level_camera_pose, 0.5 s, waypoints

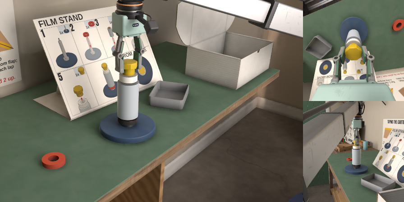R -45 331 914, 0 100 0, -78 0 -62, 43. Camera 522, 2 43 90, 100 -4 0
R489583478500600500422500438043

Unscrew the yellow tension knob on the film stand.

R489582479500600500536500407034
